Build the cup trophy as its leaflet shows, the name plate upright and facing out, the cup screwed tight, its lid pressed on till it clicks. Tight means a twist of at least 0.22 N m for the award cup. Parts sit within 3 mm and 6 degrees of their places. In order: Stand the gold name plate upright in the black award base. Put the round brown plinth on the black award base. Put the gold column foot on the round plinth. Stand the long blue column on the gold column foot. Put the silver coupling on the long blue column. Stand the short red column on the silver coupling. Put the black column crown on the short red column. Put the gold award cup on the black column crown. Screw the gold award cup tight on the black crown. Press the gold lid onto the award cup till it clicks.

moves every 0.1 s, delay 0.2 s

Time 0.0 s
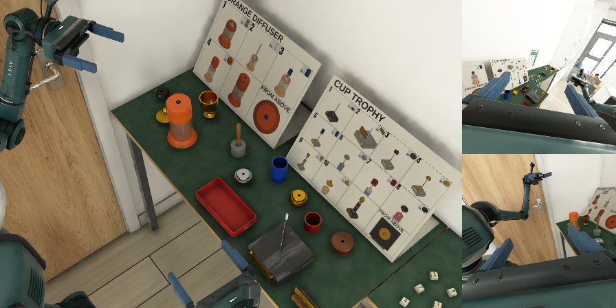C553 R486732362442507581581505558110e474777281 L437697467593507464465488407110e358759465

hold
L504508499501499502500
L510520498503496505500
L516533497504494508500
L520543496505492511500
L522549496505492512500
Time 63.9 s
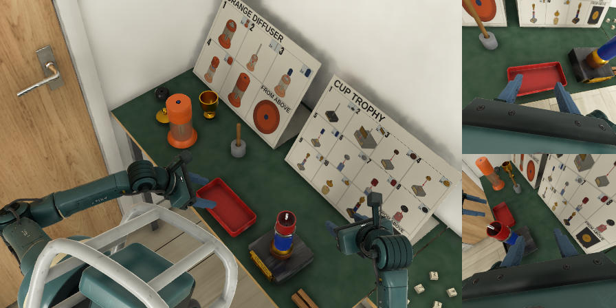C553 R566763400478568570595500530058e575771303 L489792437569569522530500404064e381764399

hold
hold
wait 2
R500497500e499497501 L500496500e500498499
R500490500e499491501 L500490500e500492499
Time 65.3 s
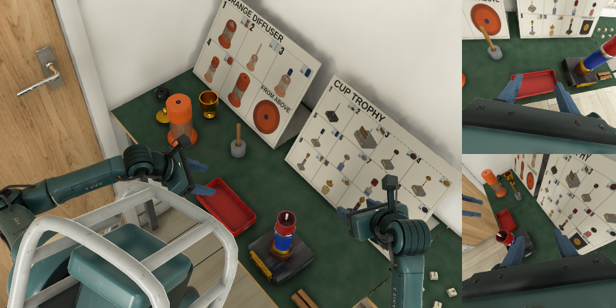C553 R569746401478568570595500530058e576753303 L489774437570569522530500405064e381748399

R500480500e500480500 L500480500e499479500
R500480500e500480500 L500480500e499480499
R500480500e500480500 L500481500e499480499
R500480500e500480500 L500481500e499480499
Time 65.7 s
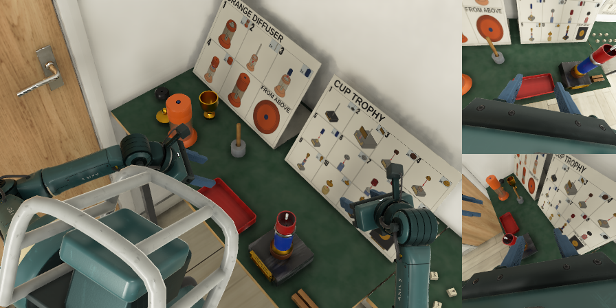C553 R569737401478568570595500530058e576745303 L489765437570569522530500405064e381739399

R500483500e499481499 L500483500e499481499
R500490500e498486498 L500489500e500485498
hold
R500500500
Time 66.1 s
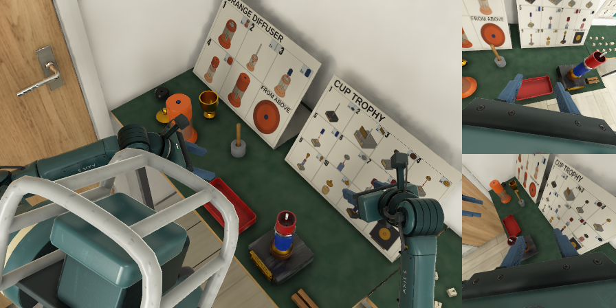C553 R569730401478568570595500530058e576738303 L489759437569569522530500404064e381733399

hold
hold
hold
B500501499
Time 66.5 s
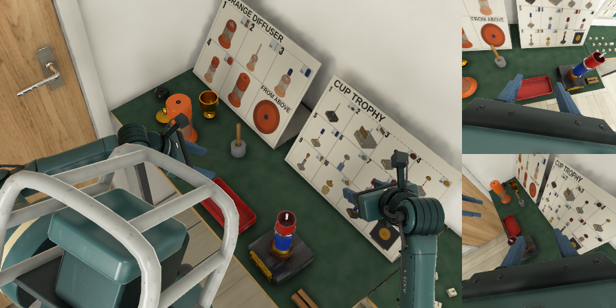C553 R569730401478568570595500530058e576737302 L489759437569569522530500404064e381731399

B502504495
B506510487
L500500501 B509517479
B512522472
B515527466
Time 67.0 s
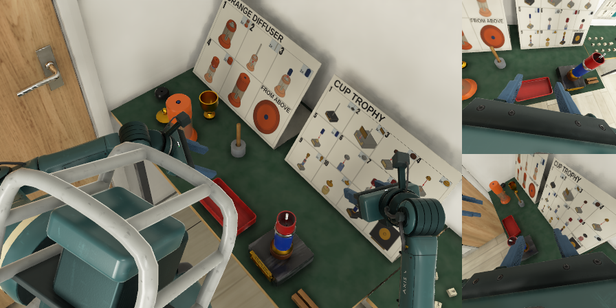C553 R570729400480568570596500527058e574737302 L491758439570569520527500404064e383731406

B518530462
B519533458
B520534456
B520534456
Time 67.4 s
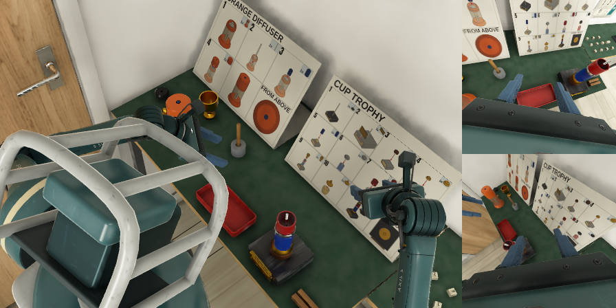C553 R574730402486568572598500519058e569737303 L498758447571569514519500402064e387731421

B520533458
B518531461
B516527465
L500499500500500499500 B513523471
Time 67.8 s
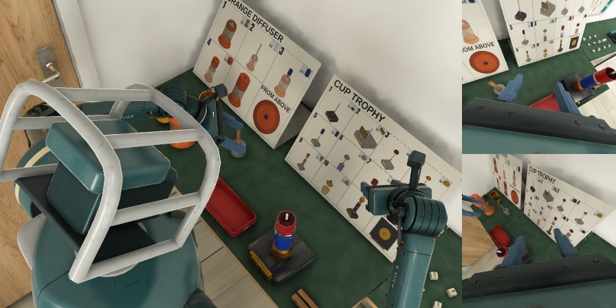C553 R580730403497568573600500504058e561737306 L513759459573569503504500400064e400731452

B510517477
B506511485
B503505493
hold
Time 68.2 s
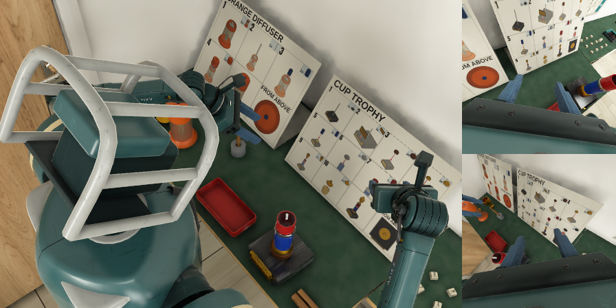C553 R584730403502568573600500497058e558737307 L521758464573568497496500400064e406731463

hold
hold
hold
L491501509500496500504
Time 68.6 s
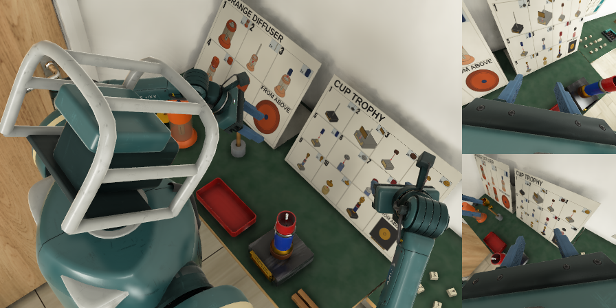C553 R585730402503568573600500495058e557737307 L522758464573568496495500400064e407731465

L481502520500491501500
L471502529500486501500
L465503535500484501500
L462502538500483501500
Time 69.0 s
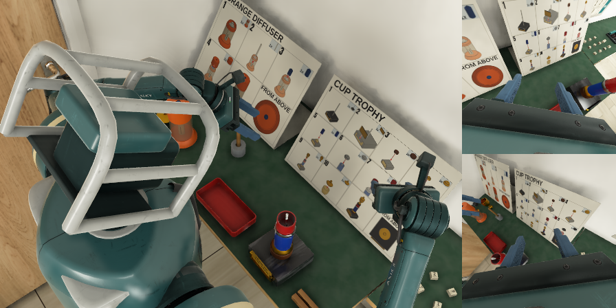C553 R585730402503568573600500495058e557737308 L516759470573569503504500400068e400725465

L462501538500484501500e472483489
L463500538500485501500
L462500539499485502500
L461498540499486502500
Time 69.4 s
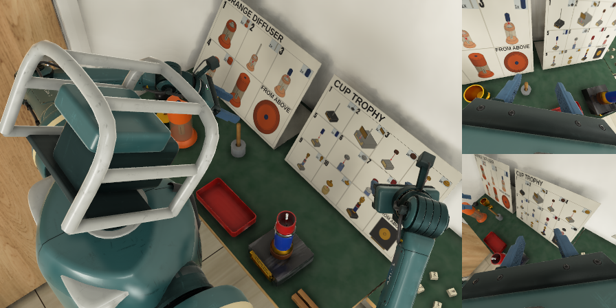C553 R585730402503568573600500495058e557737308 L500759486569569520528500404068e387718460

L461498540500486501500
L461499540500486501500
L461501540500486502500e491505488
L461505539499486502500e493503491
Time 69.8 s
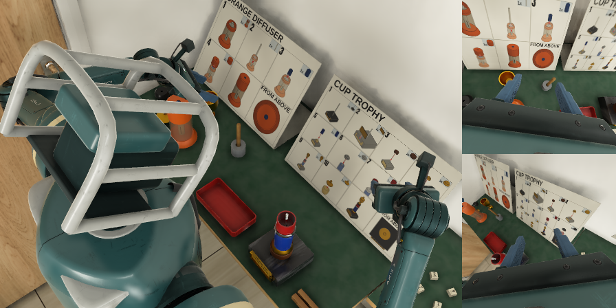C553 R585730402503568573600500495058e557737308 L484759503563571533547500412068e381722452

L462510537499486501500e495505491
L463517535500485501500e498507492
L465525533500484501500e500509494
L469532529499484501500
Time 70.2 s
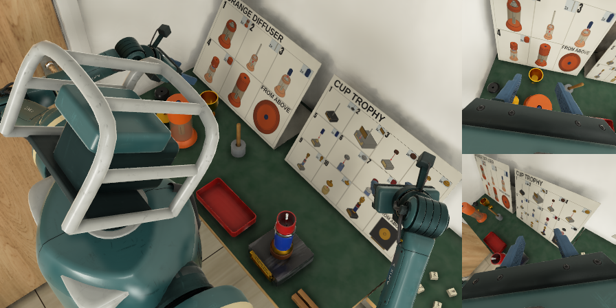C553 R585730402503568573600500495058e557737308 L470760518554572543562500422068e379723450

L473538525499484501500
L476542521500485500500
L478545518500486500500
L480547516499486501500
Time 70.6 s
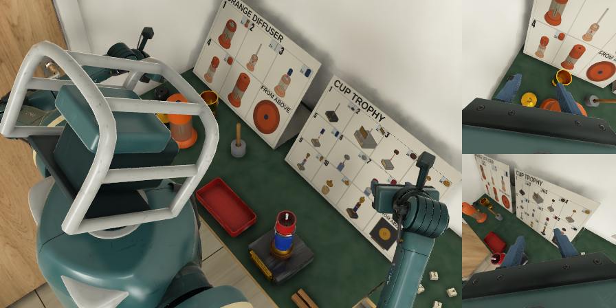C553 R585730402503568573600500495058e557737308 L455776532540573554580500441068e381730447

L482545515499487501500
L484538513500489500500
L488527509500492500500
L494515504500495500500
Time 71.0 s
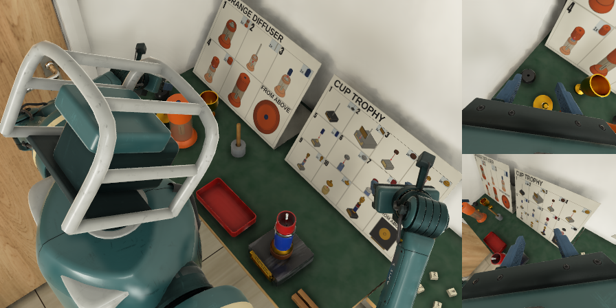C553 R585730402503568573600500495058e557737308 L446796539529574560590500457068e388739446

hold
hold
hold
L502506507
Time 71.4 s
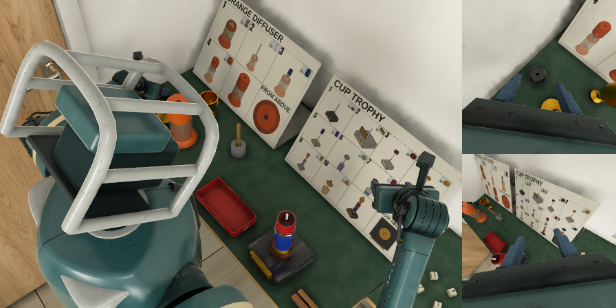C553 R585730402503568573600500495058e557737308 L444801540525574562593500463068e390742445

L504513515
L505517518
L505519517
L504519514
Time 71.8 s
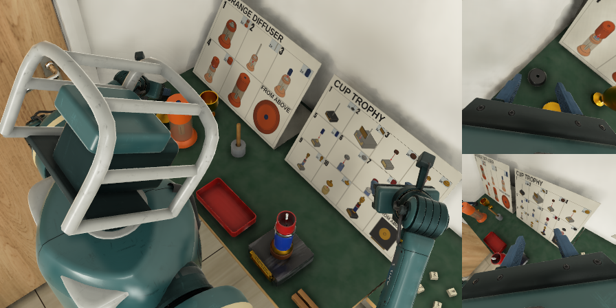C553 R585730402503568573600500495058e557737308 L445805544525574562593500463068e396743449

L504516511
L503509506
hold
hold
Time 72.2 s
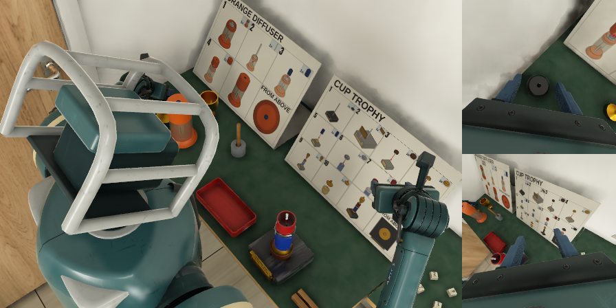C553 R585730402503568573600500495058e557737308 L447812550525574562593500463068e403744452

L499500499500500501460
L500500500500500501460
L500500500500500500460
L500500500500500499460
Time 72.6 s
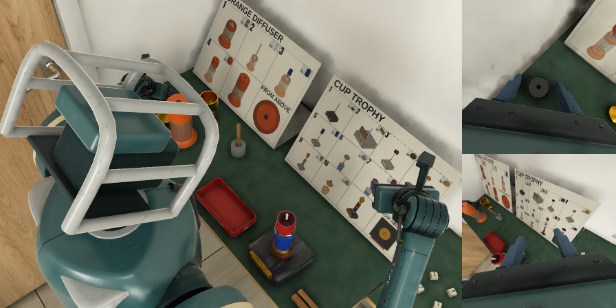C553 R585730402503568573600500495058e557737308 L447812550524574562593501463060e404744453

L500500500500500500460
L500500500500500500490
L500500500500500500490
L500500500500500500490
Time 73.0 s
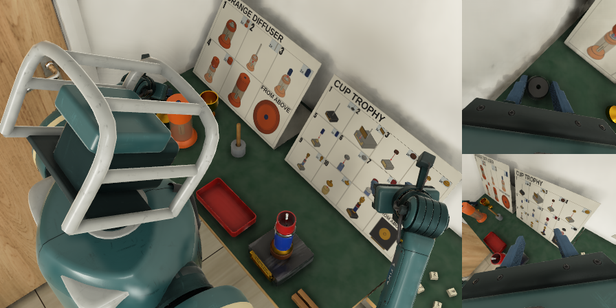C553 R585730402503568573600500495058e557737308 L447812550525574562593500463047e404744453

hold
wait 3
L500488500
L501474499500501500500
L503464495500503500500
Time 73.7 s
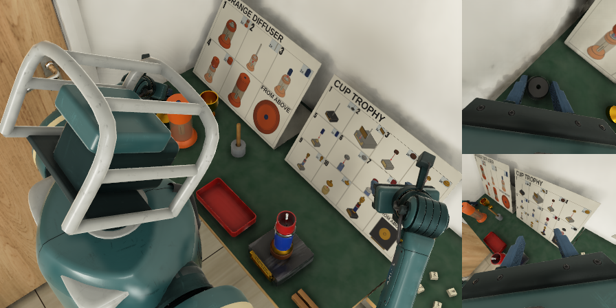C553 R585730402503568573600500495058e557737308 L447811550525574562593500463047e403744452

L507462489500507500500
L513459483500511500500
L517457477500514500500
L518455473499516500500
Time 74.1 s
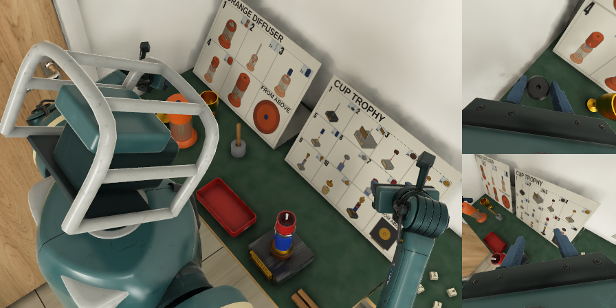C553 R585730402503568573600500495058e557737308 L450794546530574560589500454047e392736452

L519456472499516500500
L520458471500516500500
L520460469500517500500
L522463465500517500500
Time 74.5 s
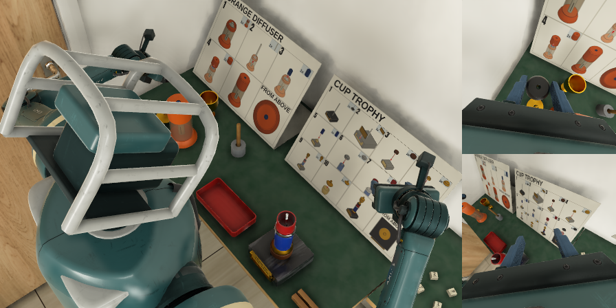C553 R585730402503568573600500495058e557737308 L458775534543574551576500435047e383726451

L524467462500517500500
L525473458500517500500
L526478456499517500500
L527483454499516499500e497495499
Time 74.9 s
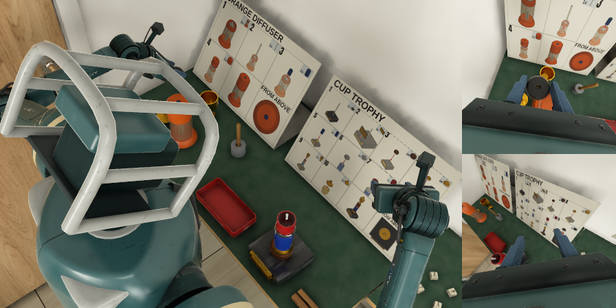C553 R585730402503568573600500495058e557737308 L467761518554574539558501418047e379723450

L527488453500516499500e498494501
L527493451500515500500
L527496451500515500500
L527498452500514500500
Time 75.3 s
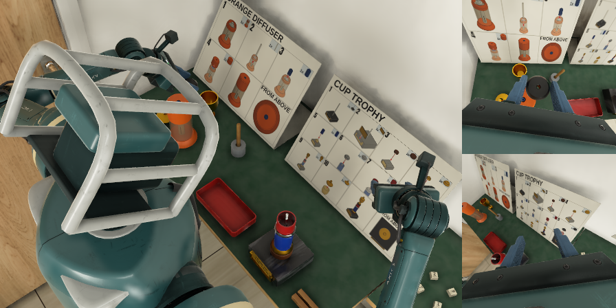C553 R584730402503568573600500495058e557737308 L479755497562574525538500407047e378721450

L527499451499514500500
L527499451499514500500e509488516
L527500452500515500500e512482521
L527500451500515499500e517477525
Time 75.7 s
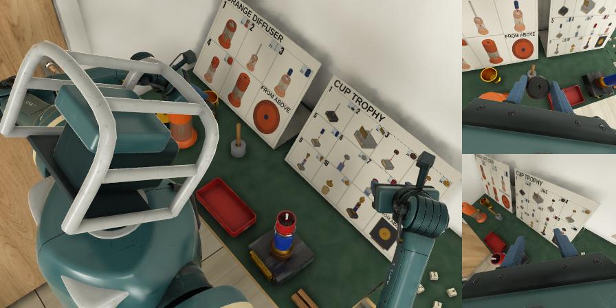C553 R585730402503568573600500495058e557737308 L490755476565575512517500402047e381718455

L525499453500514499500
L519499465499511500500
L513499476499508500500e519473519
L509500483500505500500e514482513
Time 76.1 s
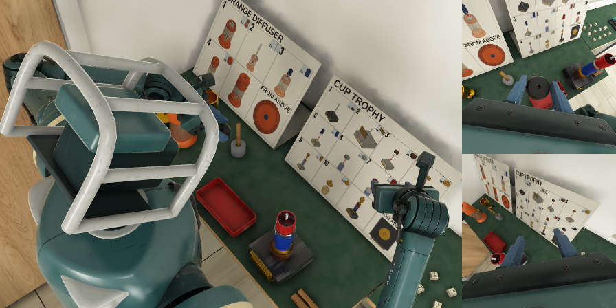C553 R585730402503568573600500495058e557737308 L501755457567575499497500400047e390706466

L507500486500504500500e511498507
L508500486500505500500e508516502
L510500482500506500500
L516500470500509500500
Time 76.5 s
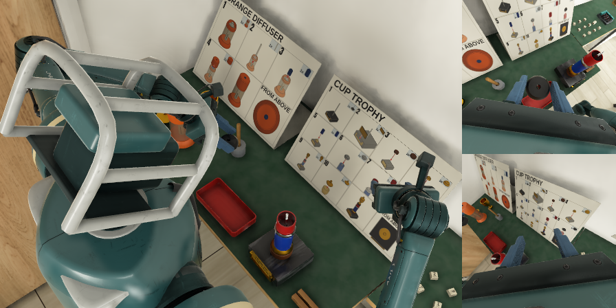C553 R585730402503568573600500495058e557737308 L504755451566575494491500400047e394702469

L522500457500514500500
L526498451500516500500
L526498450500516500500
L525499450499517500500
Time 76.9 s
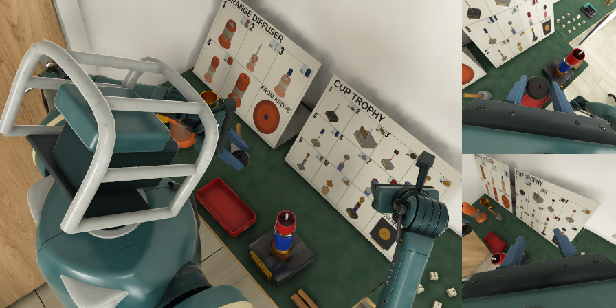C553 R585730402503568573600500495058e557737307 L513755433564575482472500404047e408728467

L524499452499516500500
L520499460500513499500
L514499471500510499500
L507500485
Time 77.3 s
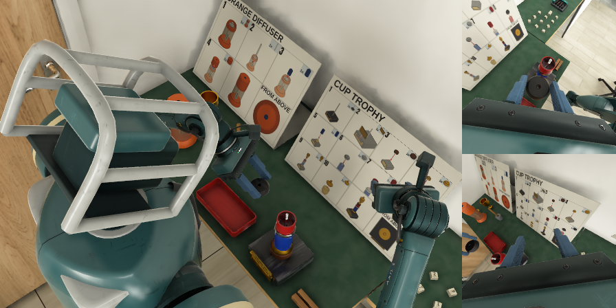C553 R585730402503568573600500495058e557737307 L523754413558574467451500413047e428741463

L502500495
L500500500500500500500
hold
L502500500
L510500495
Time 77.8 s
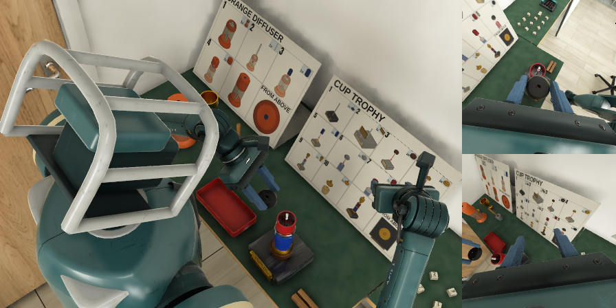C553 R585730402503568573600500495058e557737307 L525754409557574464447500415047e432743461

L518500489
L523500487
L523500487
L516500490
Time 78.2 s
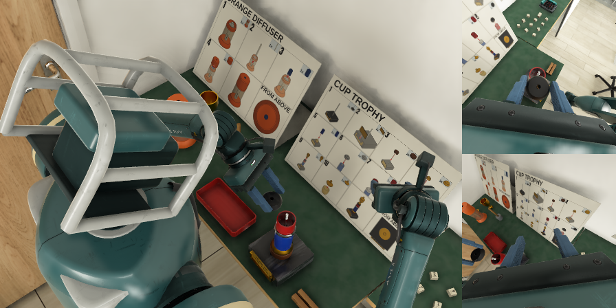C553 R585730402503568573600500495058e557737307 L530754406557574464447500415047e441745459

L510500494
L505503498
L502505500
L500507500
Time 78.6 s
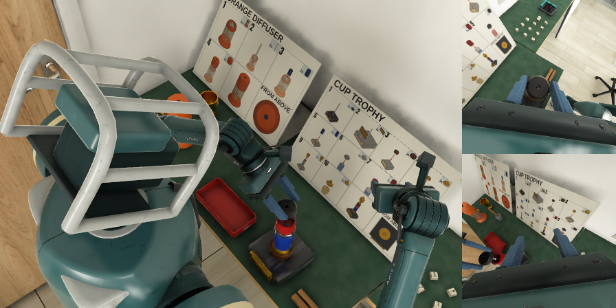C553 R585730402503568573600500495058e557737307 L536755402557574465447500415047e447746456

L499507500
L499507500
L500507500
hold
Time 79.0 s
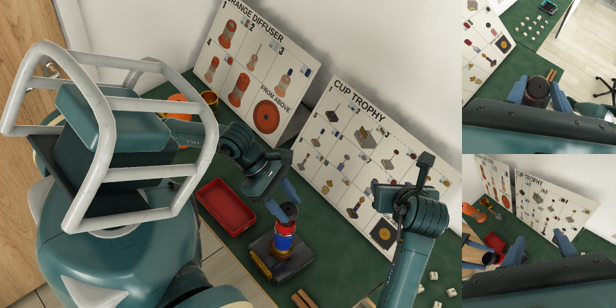C553 R585730402503568573600500495058e557737307 L536757402557574465447500415047e445747456

hold
hold
L500505500
L500511500
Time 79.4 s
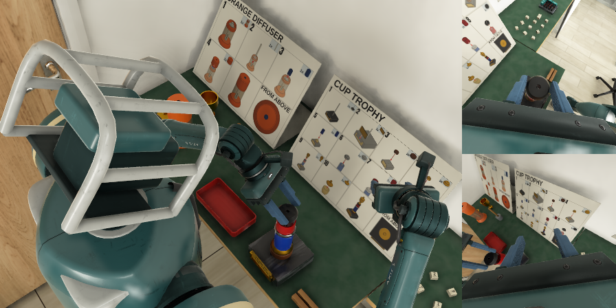C553 R585730402503568573600500495058e557737307 L536759402557574465447500415047e445747455

L500512500
L500509500
L500508501
L500507501
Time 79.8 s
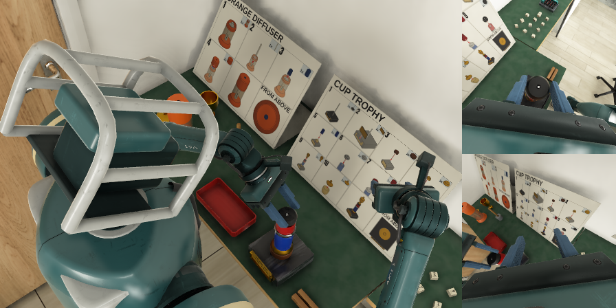C553 R585730402503568573600500495058e557737307 L536763402557574465447500415047e443748455

hold
L500502500
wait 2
L500501500500500501515
L500500500
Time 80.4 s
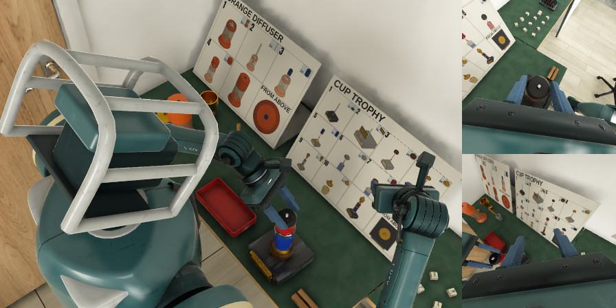C553 R584730402503568573600500495058e557737307 L536765402557574464447500415047e442749455

L500499500
hold
hold
hold
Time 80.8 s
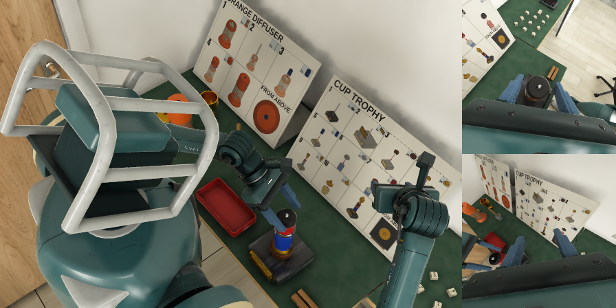C553 R585730402503568573600500495058e557737307 L536764402556575464447500415062e443749455

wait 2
L489494507
L478488515500500500514
L473487521501497501500
L474489524502493502500
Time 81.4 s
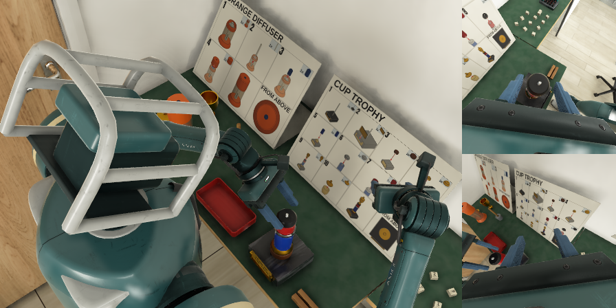C553 R585730402503568573600500495058e557737307 L533763404556575464447500415062e441748456

L478492529502489504500
L481495532502485506500
L481496534502483507500
L481497535503482508500
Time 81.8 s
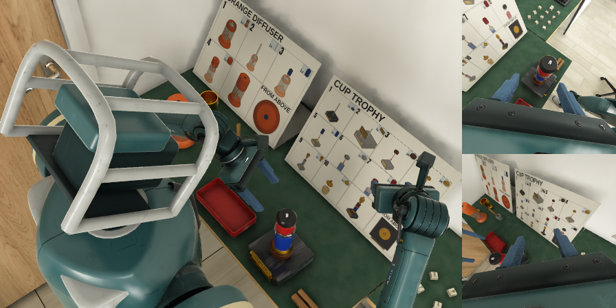C553 R585730402503568573600500495058e557737307 L522758418557578476461500408076e428741463

L482498537502482508500
L483499539502482507500
L483502541501482508500
L484503541500483508500
